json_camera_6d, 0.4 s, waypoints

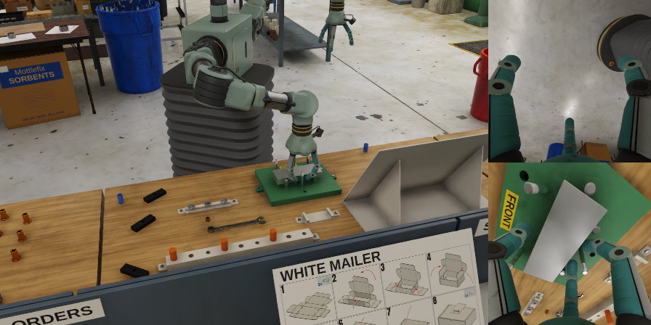R 176 37 1350, 3 86 52, 25 50 -83, 66, tips 0 -69 147, 21 17 147, -22 17 147. L 410 -540 1938, 3 86 52, -35 49 -80, 142, tips 0 82 147, 71 -41 147, -71 -41 147. Base. Camera 788, -3 -86 -52
{"right": {"position": [0.176, 0.037, 1.350], "rotation": [0.968, -0.152, 0.199, 0.249, 0.495, -0.832], "gripper": 0.066, "thumb": [0.000, -0.069, 0.147], "index": [0.021, 0.017, 0.147], "middle": [-0.022, 0.017, 0.147]}, "left": {"position": [0.410, -0.540, 1.938], "rotation": [0.937, 0.158, -0.313, -0.349, 0.494, -0.796], "gripper": 0.142, "thumb": [0.000, 0.082, 0.147], "index": [0.071, -0.041, 0.147], "middle": [-0.071, -0.041, 0.147]}, "base": [0.000, 0.000, 0.000]}

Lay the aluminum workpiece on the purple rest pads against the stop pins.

{"right": {"position": [0.176, 0.038, 1.351], "rotation": [0.968, -0.151, 0.200, 0.249, 0.497, -0.831], "gripper": 0.064, "thumb": [0.000, -0.053, 0.147], "index": [0.029, 0.017, 0.147], "middle": [-0.030, 0.017, 0.147]}, "left": {"position": [0.410, -0.540, 1.938], "rotation": [0.937, 0.159, -0.312, -0.349, 0.494, -0.796], "gripper": 0.142, "thumb": [0.000, 0.082, 0.147], "index": [0.071, -0.041, 0.147], "middle": [-0.071, -0.041, 0.147]}, "base": [0.000, 0.000, 0.000]}
